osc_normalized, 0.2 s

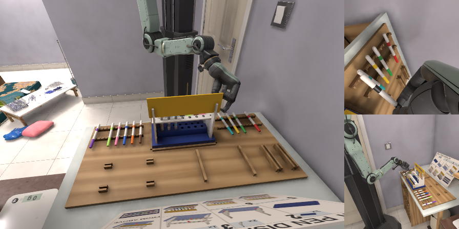R 33 568 120, 55 47 -69, -72 68 -12, 0, tips 19 45 149, 21 69 150, 8 54 78, -13 50 69. Base. Camera 453 913 489, -39 -68 -62, -86 51 -1

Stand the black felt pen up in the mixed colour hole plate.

[0.043, -0.059, 0.080, 0.154, -0.150, -0.075, 1.00, 0.000, 0.000, 0.000, 0.000, 0.000, 0.000, 0.000, 0.000, 0.000, 0.000, 0.000, 0.000, 0.000, 0.000, 0.000]
